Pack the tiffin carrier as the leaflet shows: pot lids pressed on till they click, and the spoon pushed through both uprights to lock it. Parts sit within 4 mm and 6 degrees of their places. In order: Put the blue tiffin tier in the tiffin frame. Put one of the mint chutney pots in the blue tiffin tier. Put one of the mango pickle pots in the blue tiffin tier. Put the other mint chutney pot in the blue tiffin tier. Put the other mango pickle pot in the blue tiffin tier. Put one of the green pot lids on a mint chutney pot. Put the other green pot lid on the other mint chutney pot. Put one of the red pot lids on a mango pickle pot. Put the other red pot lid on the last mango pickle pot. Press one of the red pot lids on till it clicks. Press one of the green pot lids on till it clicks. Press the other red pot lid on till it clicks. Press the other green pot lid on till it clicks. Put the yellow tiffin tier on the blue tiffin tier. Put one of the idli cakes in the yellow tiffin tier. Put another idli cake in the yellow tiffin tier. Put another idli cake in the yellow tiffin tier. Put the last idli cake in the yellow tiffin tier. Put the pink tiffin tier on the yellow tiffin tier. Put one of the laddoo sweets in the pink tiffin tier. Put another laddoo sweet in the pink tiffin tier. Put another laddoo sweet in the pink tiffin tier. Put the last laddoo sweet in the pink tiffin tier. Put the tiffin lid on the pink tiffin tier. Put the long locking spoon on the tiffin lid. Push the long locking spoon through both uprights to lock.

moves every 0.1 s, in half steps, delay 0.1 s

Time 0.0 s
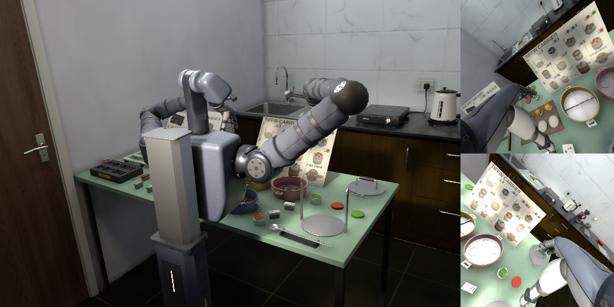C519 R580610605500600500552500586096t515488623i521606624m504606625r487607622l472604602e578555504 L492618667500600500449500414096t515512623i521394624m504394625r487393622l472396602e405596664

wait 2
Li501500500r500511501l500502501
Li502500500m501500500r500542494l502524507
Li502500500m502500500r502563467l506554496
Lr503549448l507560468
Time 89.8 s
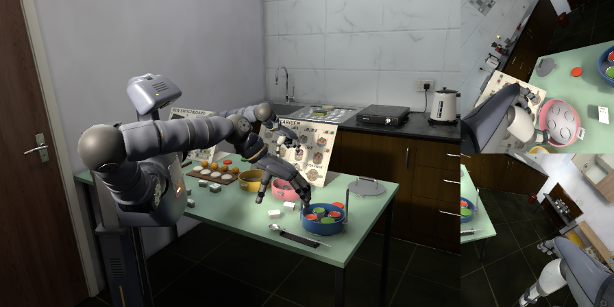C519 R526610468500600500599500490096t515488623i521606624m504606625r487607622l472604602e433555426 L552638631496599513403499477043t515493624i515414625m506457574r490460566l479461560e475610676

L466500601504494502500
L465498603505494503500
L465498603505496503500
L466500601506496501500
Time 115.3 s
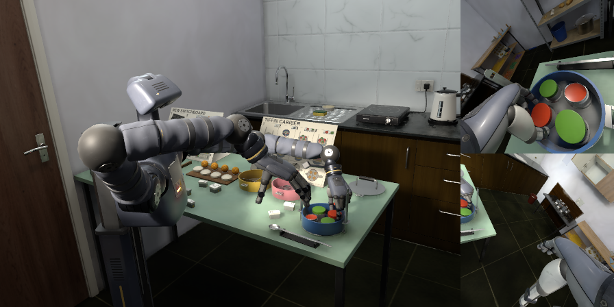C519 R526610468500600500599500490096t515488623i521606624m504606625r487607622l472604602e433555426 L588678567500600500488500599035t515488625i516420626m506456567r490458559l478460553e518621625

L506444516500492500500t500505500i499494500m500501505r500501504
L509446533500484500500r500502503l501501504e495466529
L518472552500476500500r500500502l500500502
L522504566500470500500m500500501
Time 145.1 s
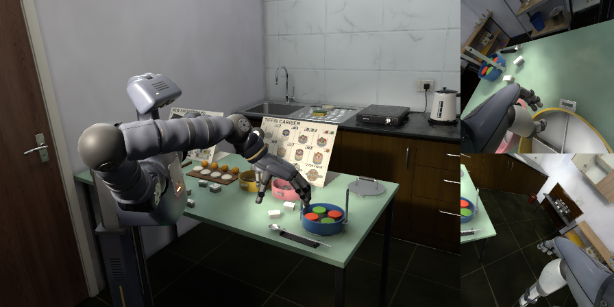C519 R526610468500600500599500490096t515488623i521606624m504606625r487607622l472604602e433555426 L522680649497599516486484598022t515471624i524435626m506435625r490460566l478461559e449609683

L500516500t500496500i500507500m500505500
Lt500496500i500507500m500505500
Lt500496500i500507499m500505500
Lt499496500i500507499m500505500
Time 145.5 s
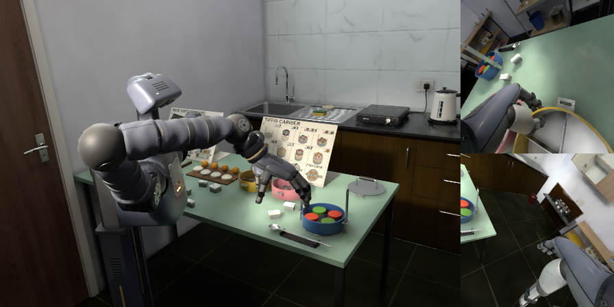C519 R526610468500600500599500490096t515488623i521606624m504606625r487607622l472604602e433555426 L522683649497599516486484598007t516465624i524445626m506442625r490460566l478461559e450609683

Lt499496500i500502500m500505500
Lt500495500m500505500
Lt501492497i499505498m500504498
Lt503475489i496515494m499511493r500500498l500500498
Lt506461476i494522488m498518487r500500497l501500497
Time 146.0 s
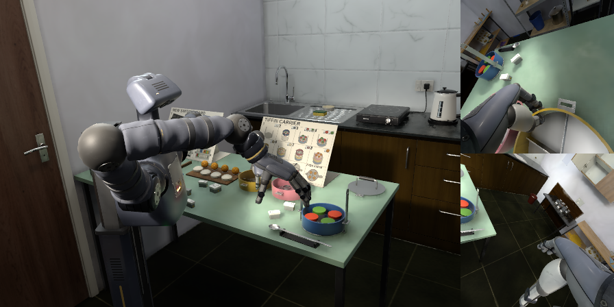C519 R526610468500600500599500490096t515488623i521606624m504606625r487607622l472604602e433555426 L522683649497599516486484598000t515462624i524447626m506447625r490460566l478461559e450609683

Lt507457472i494524486m498520486r500500497
Lt507457472i494525486m498520487r500500497l501499497
Li493524487r500500497
Lr500500497l500500498
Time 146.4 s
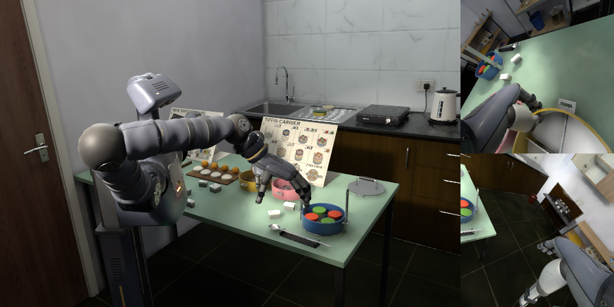C519 R526610468500600500599500490096t515488623i521606624m504606625r487607622l472604602e433555426 L522683649497599516486484598000t515460624i523449625m506448624r490460562l479461556e450609683

Li493524487r500500497l500500498
hold
L500496500r500499497l500499498
hold
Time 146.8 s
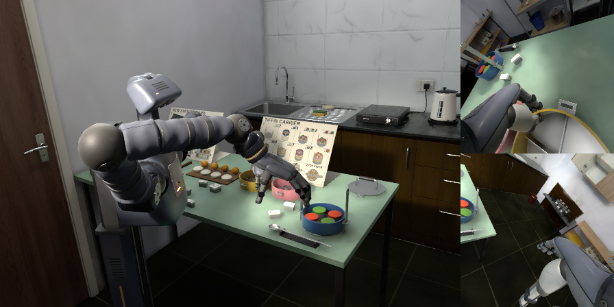C519 R526610468500600500599500490096t515488623i521606624m504606625r487607622l472604602e433555426 L522683649497599516486484598000t515460624i524449625m506448624r490460559l479460553e450609683

hold
Lr499499499l500499499
hold
L501484498
L502458496m498520488r500498499
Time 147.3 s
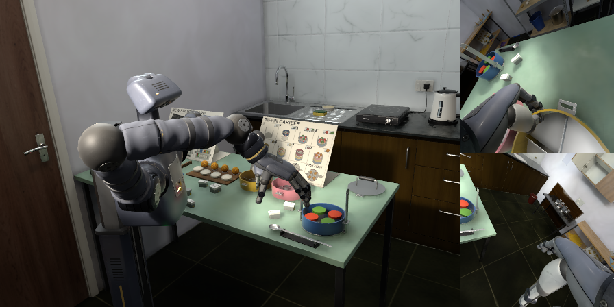C519 R526610468500600500599500490096t515488623i521606624m504606625r487607622l472604602e433555426 L522683649497599516486484598000t515460624i524449625m506448624r490458556l478459551e450609683

L515436483503492499500
L533424462503480499500
L549426446502470501500
L561434436500464500500
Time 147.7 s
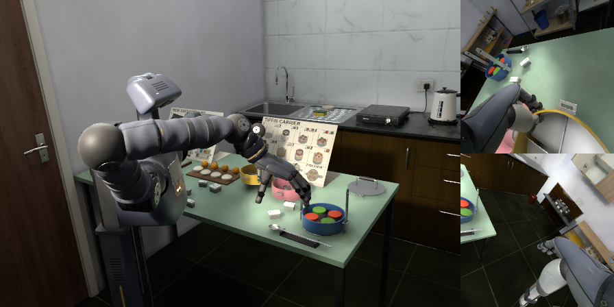C519 R525610468500600500599500490096t515488623i521606624m504606625r487607622l472604602e433555426 L525671645497599516479484596000t515460624i524449625m506448624r490457556l478458551e451609683

L563440430500462500500
L563440430502462501500
L563442432502460501500
L563444432500460500500
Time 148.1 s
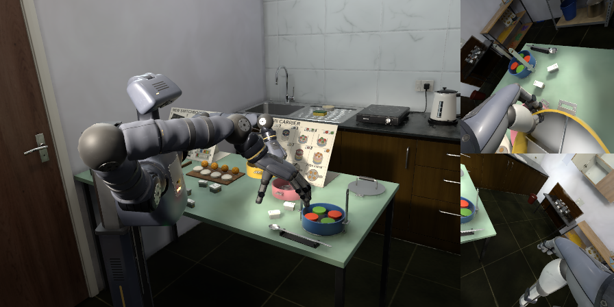C519 R526610468500600500599500490096t515488623i521606624m504606625r487607622l472604602e433555426 L539658631492599514454484587000t515460624i524449625m506448624r490457556l478458551e463610680

L563448430500460500500e575494471
L563450430502460501500e579488464
L563454432502460501500e581488458
L563460432502462501500e578486450
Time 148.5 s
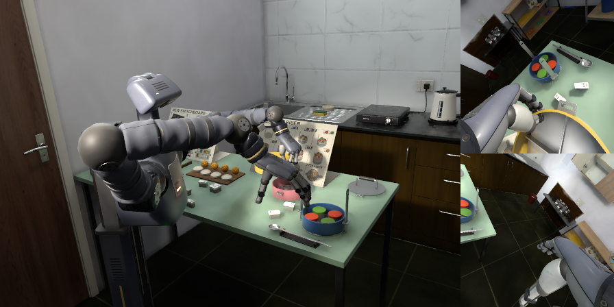C519 R526610468500600500599500490096t515488623i521606624m504606625r487607622l472604602e433555426 L552647616488599511430484570000t515460624i524449625m506448624r490457556l478458551e479609674

L563464432500462500500e575484447
L563466430501460498500e571480443
L563472432503460499500e570476435
L563476432502462501500
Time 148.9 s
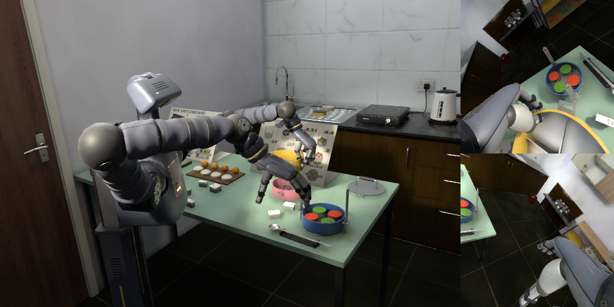C519 R526610468500600500599500490096t515488623i521606624m504606625r487607622l472604602e433555426 L566639601485599507413484547000t515460624i524449625m506448624r490457556l478458551e495606663

L563480432500462500500
L563482432500460500500
L563484432500460500500
L563484432500462500500
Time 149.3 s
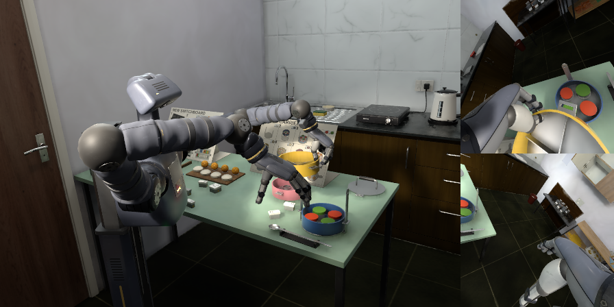C519 R526610468500600500599500490096t515488623i521606624m504606625r487607622l472604602e433555426 L580635587484599503403483520000t515460624i524449625m506448624r490457556l478458551e509602646

L560490433502462501500
L557494434502464501500
L546506449500472500500
L527524471500482500500
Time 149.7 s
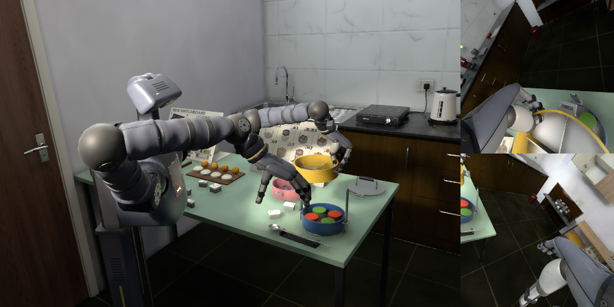C519 R526610468500600500599500490096t515488623i521606624m504606625r487607622l472604602e433555426 L593633572483599499402483492000t515460624i524449625m506448624r490457556l478458551e519598625

L511530492
L502516501
L499504502
hold
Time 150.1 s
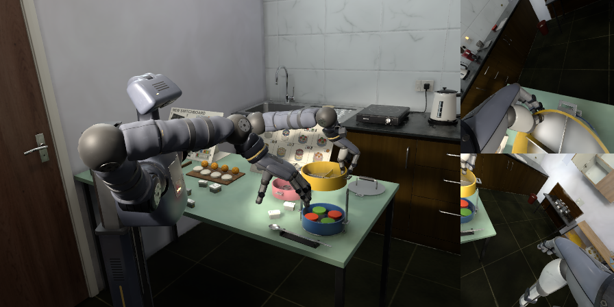C519 R526610468500600500599500490096t515488623i521606624m504606625r487607622l472604602e433555426 L597638568484599497403483484000t515460624i524449625m506448625r490457556l478458551e521600618

hold
hold
hold
hold
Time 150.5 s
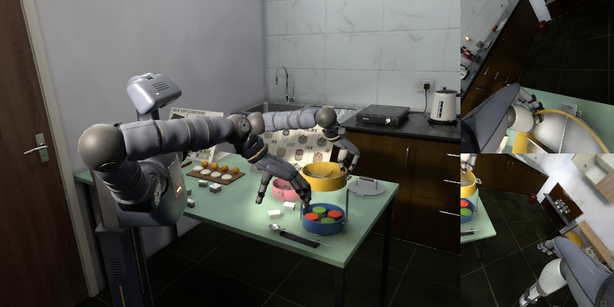C519 R526610468500600500599500490096t515488623i521606624m504606625r487607622l472604602e433555426 L597638568484599497403484485000t515460624i524449625m506448624r490457556l478458551e521600619

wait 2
L498498499
L497498501
hold
Lt508457472i493524486m498519488
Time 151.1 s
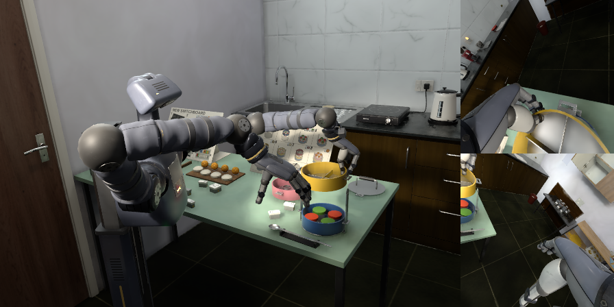C519 R526610468500600500599500490096t515488623i521606624m504606625r487607622l472604602e433555426 L596638568484599497403484485000t515460624i524449625m506448624r490457556l478458551e521600619

hold
L498500499499498502500
L501508498499498506500e500496491
L503520499498498508500
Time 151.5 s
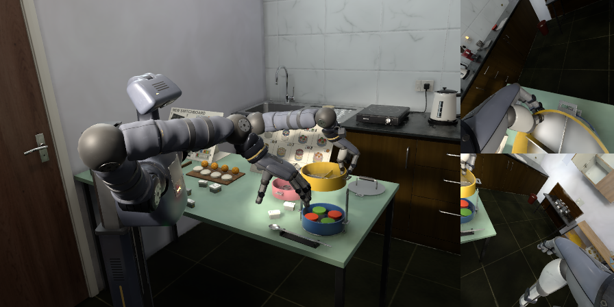C519 R526610468500600500599500490096t515488623i521606624m504606625r487607622l472604602e433555426 L596638568483599497403483484000t515460624i523449625m507448624r490457556l478458551e521600619

L501532498
L500540500
L499536502
L499528502
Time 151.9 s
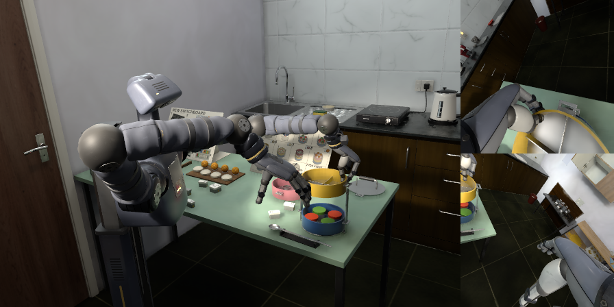C519 R526610468500600500599500490096t515488623i521606624m504606625r487607622l472604602e433555426 L597646568481598496403480484000t515460624i523449625m507448624r490457556l478458551e521603618

L498520499
L498514499
L500514500
L500512500
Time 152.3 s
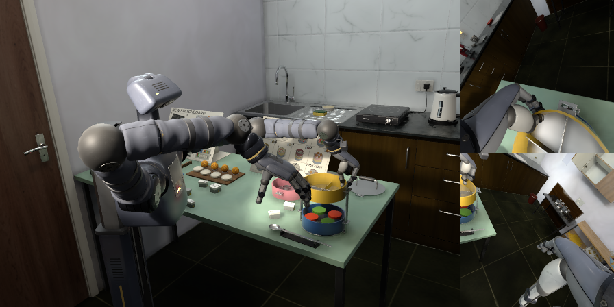C519 R526610468500600500599500490096t515488623i521606624m504606625r487607622l472604602e433555426 L597650568481598496403480483000t515460624i523449625m507448624r490457556l478458551e521605618

L500506500
L498502499
hold
hold
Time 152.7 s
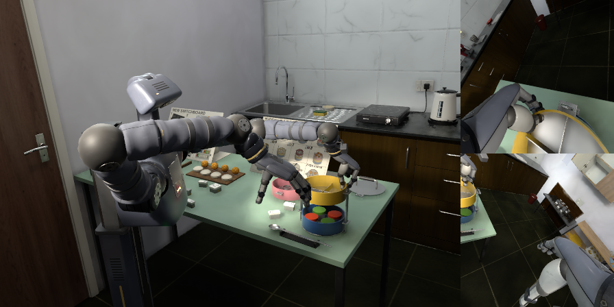C519 R526610468500600500599500490096t515488623i521606624m504606625r487607622l472604602e433555426 L597652568481598496403480483000t515460624i523449625m507448624r490457556l478458551e521607618

hold
L500518500
L500542500
L498558499
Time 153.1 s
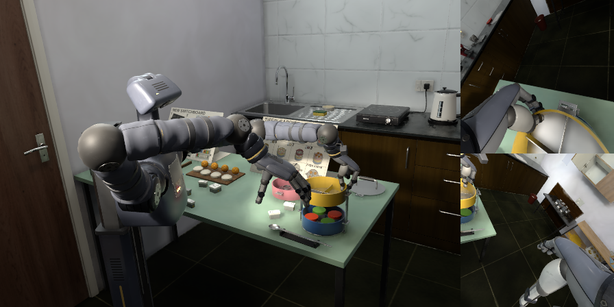C519 R525610468500600500599500490096t515488623i521606624m504606625r487607622l472604602e433555426 L597655568481598496403480483000t515461624i523449625m507448624r490457556l478458551e521607619

L498558499500498500500e500524500
L498550499e497518501
L498538499e502514496
L498528499
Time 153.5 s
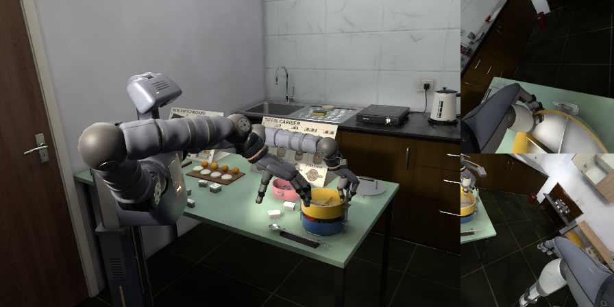C519 R526610468500600500599500490096t515488623i521606624m504606625r487607622l472604602e433554426 L597666567481598496403481483000t515460624i523449625m507448624r490457556l478458551e521613619

L498516499
L500506500
hold
hold
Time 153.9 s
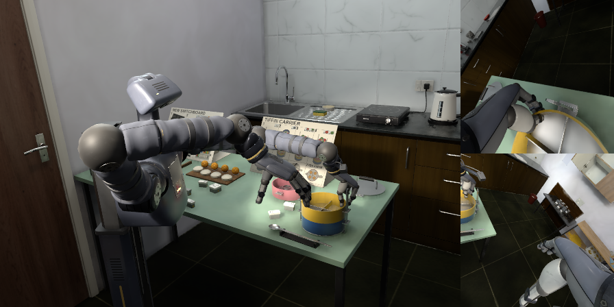C519 R526610468500600500599500490096t515488623i521606624m504606625r487607622l472604602e433555426 L597670567481598496403481483000t515461624i523449625m507448624r490457556l478458551e521615619

hold
L499498502
hold
L501498503
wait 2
L498500499500500500500t505466482i495519491m498514492
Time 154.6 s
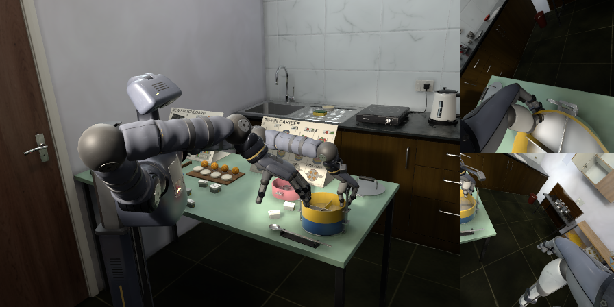C519 R526610468500600500599500490096t515488623i521606624m504606625r487607622l472604602e433555426 L597670568481598496403481483000t515461624i523449625m507448624r490457556l478458551e521615619

Lt502487496i498507498m499505498
Lt500501500i500499500m500499500
L499500502t500502500i500498500m500498500
Lt500502499i500497499m500497499
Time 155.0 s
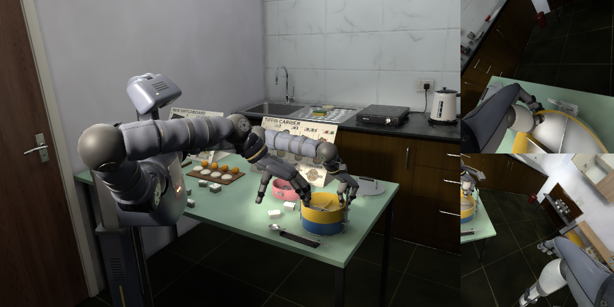C519 R525610468500600500599500490096t515488623i521606624m504606625r487607622l472604602e433555426 L597670568482598496403481483000t515462624i523449626m507447625r490457556l478458551e521615619

Lt500503500i500496500m500496500
Lt500509500i500489500m500491501r500502504l501502502
Lt500507500m500492501r500501503l501502505
Lt500503500r500502506l500501504
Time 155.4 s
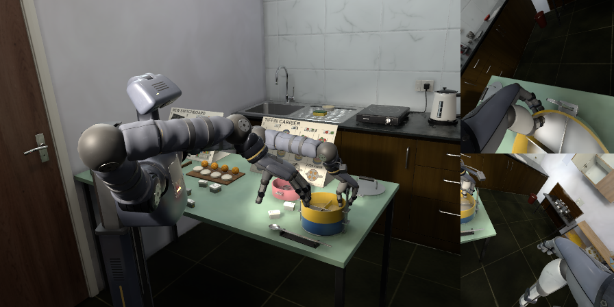C519 R526610468500600500599500490096t515488623i521606624m504606625r487607622l472604602e433555426 L597670568481598496403481483010t515467624i523443625m507441625r490457557l478459552e521615619

Lr500501504l500501503
L500496500r500500504l500500502
L500472500m500499500r500500502
L497446501500502500500r500500502l501500502
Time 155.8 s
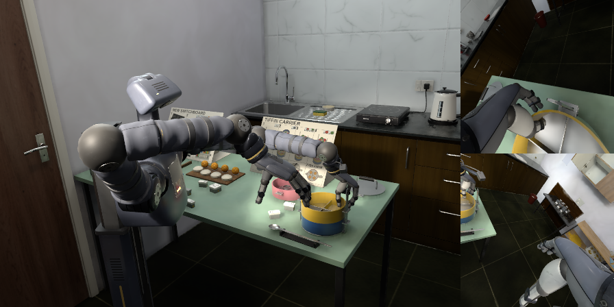C519 R526610468500600500599500490096t515488623i521606624m504606625r487607622l472604602e433555426 L597670568481598497403481483019t515471624i523436625m507436625r490459563l478461556e521615619

L488424512501506498500r500500502
L473424529501510498500r500500502l500500502
L451452554501520498500r500501501e470480588
L431488572502528496500r500501501l500500501e454494613
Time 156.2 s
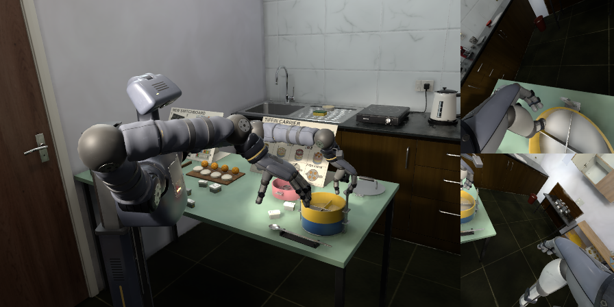C519 R526610467500600500599500490096t515488623i521606624m504606625r487607622l472604602e433555426 L594656570482598498403482487020t515470624i523436625m507436625r490459565l479461559e519609624

L422508583500530496500
L421510585500532496500
L422508583500532496500
L421510580500532496500
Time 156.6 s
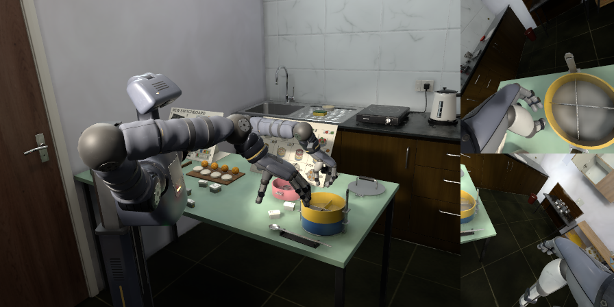C519 R526610468500600500600500490096t515488623i521606624m504606625r487607622l472604602e433555426 L579655587486599502401486508020t515470624i523436625m507436625r490460566l478461560e507609649

L421510580500532496500
L423508581502532496500
L424510584502532496500
L424508582500532496500
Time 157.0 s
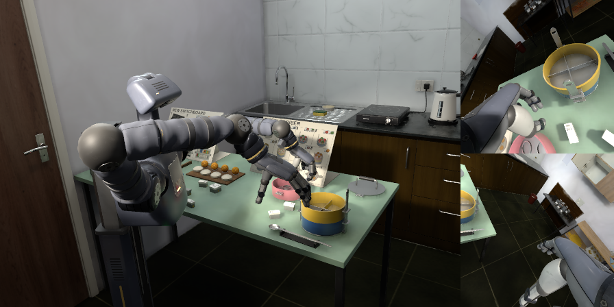C519 R526610468500600500599500490096t515488623i521606624m504606625r487607622l472604602e433555426 L562657605491599505405490531020t515470624i523436625m507436625r490460566l478461560e488611668

L423508579500532496500
L429508573500530496500
L444506558501522498500
L461504541500516500500
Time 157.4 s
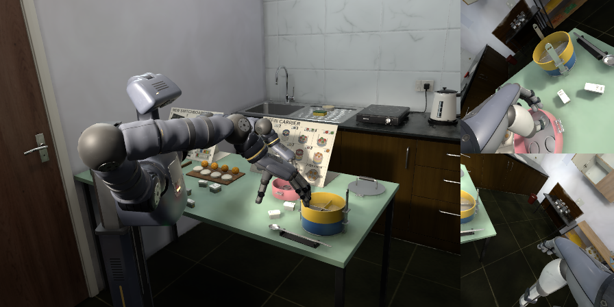C519 R525610468500600500599500490096t515488623i521606624m504606625r487607622l472604602e433555426 L546659622497600507415494552020t515470624i523436625m507436625r490460566l478461560e464610680

L482502520500508500500
hold
hold
L502500501
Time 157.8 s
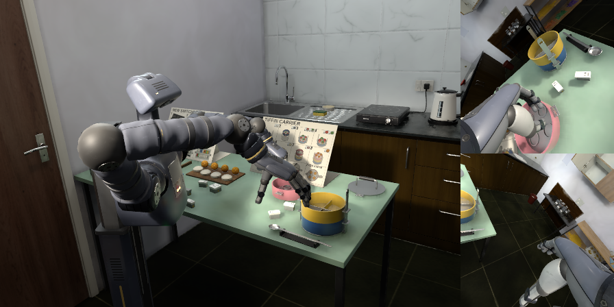C519 R525610468500600500599500490096t515488623i521606624m504606625r487607622l472604602e433555426 L541659627498600507419494558020t515470624i523436625m507436625r490460566l478461560e456609682

hold
Lt500501501i500498501m499501500
Lt500510502i499487502m499508494
Lt500524502i497473502m498519477
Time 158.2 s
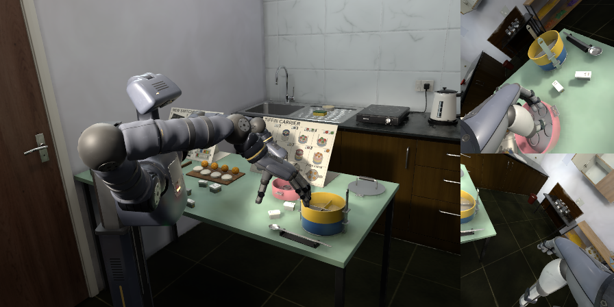C519 R525610468500600500599500490096t515488623i521606624m504606625r487607622l472604602e433555426 L541659627498600507418494558020t515471624i523435626m507436625r490460566l478461560e456609682

Lt500534499i493466498m500519461
Lt501531497i497473496m499509462
Li498486496m501501477
Li497495498m501501492
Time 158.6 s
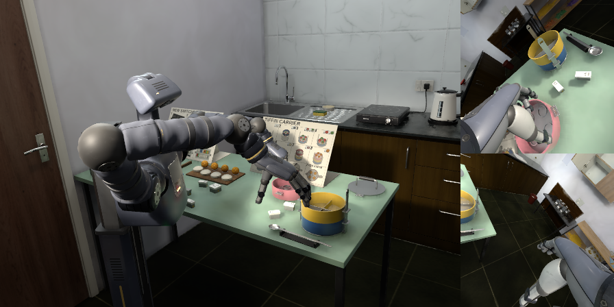C519 R526610468500600500599500490096t515488623i521606624m504606625r487607622l472604602e433555426 L541659627498600507418494557062t515505625i518399626m505457585r490460566l478461560e456609682

Lt500502499m501500495
hold
L497500501500502500500t500494501i499506501
L483500517501508498500t500485502i500517502
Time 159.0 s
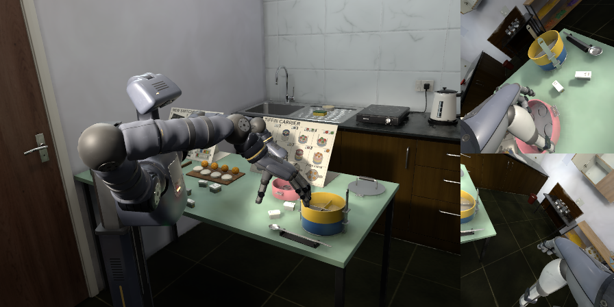C519 R526610468500600500599500490096t515488623i521606624m504606625r487607622l472604602e433555426 L541659627498600507418494557072t515512623i515394624m506456575r490460566l478461560e457609682

L467500538501514498500t500484501i500517501
L446500559500522496500t500496501i500504501
L430500574500528496500t500482500i501517500m500500498r500500498l501500499e404490506
L423504581500530496500t500497500i500501500m500501500r500499500l501500500e400496502
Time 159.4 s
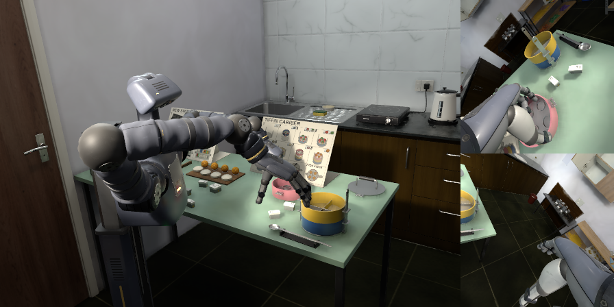C519 R526610468500600500599500490096t515488623i521606624m504606625r487607622l472604602e433555426 L535659635500600508425495565049t516497625i515410626m506456574r490460566l478461560e447607683

L423508581500532496500t501482499i501517499m500500499r500500499l500500499
L424514582501532494500t499504499i499494499m500500501r500500501l500500501
L424518582501532494500m500500501
L424520582500532496500
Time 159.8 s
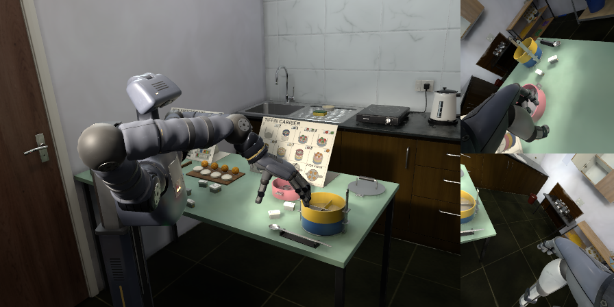C519 R525610468500600500599500490096t515488623i521606624m504606625r487607622l472604602e433555426 L518661652506600507441498581031t516485625i516422626m506456573r490460565l479461559e426606682

L425526580502532496500t500504500
L425530580503532495500e457516489
L428534579503532495500e465516490
L430538575502530496500
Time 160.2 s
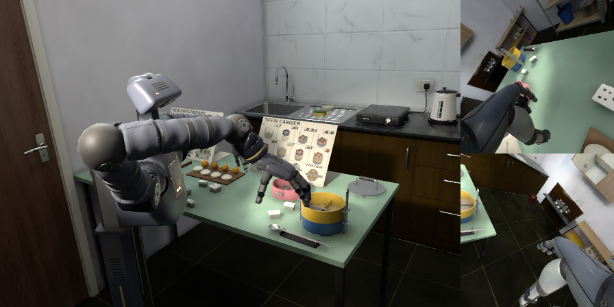C519 R526610468500600500599500490096t515488623i521606624m504606625r487607622l472604602e433555426 L502666669512599506461499592044t515493624i515413625m506457574r490460566l479461560e414608679

L433538573502528496500
L446532559502522496500
L461524541501516498500
L478514523500510500500
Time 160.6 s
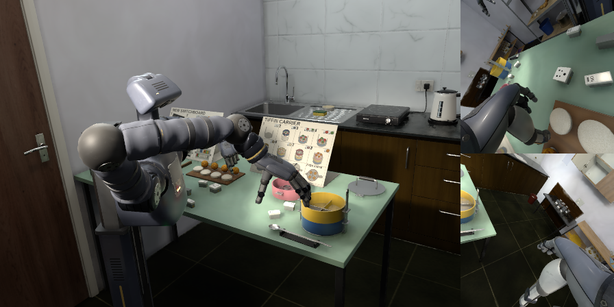C519 R525610468500600500599500490096t515488623i521606624m504606625r487607622l472604602e433555426 L487675685517599503481500598044t515494625i515413625m506457574r490460566l479461560e409610677

hold
hold
hold
hold
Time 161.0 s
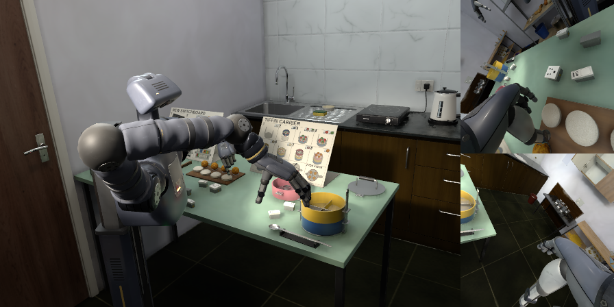C519 R526610468500600500599500490096t515488623i521606624m504606625r487607622l472604602e433555426 L486676687517598502484500599044t515494625i515413625m506457574r490460566l479461560e410610677

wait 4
L502500501
hold
hold
hold
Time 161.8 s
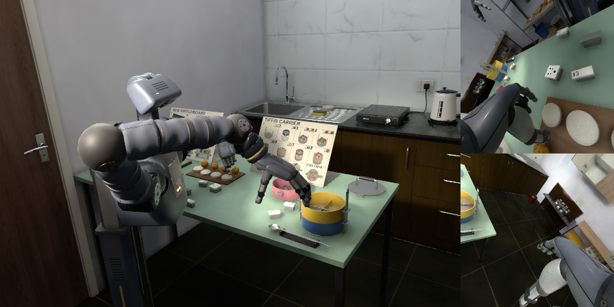C519 R526610468500600500599500490096t515488623i521606624m504606625r487607622l472604602e433555426 L486676687517599503484500599044t515494625i515413625m506457574r490460566l479461560e410610678

L500518500
L500536500t500496500i500505500
L500542500t500488500i500513500
L500536500i500513500
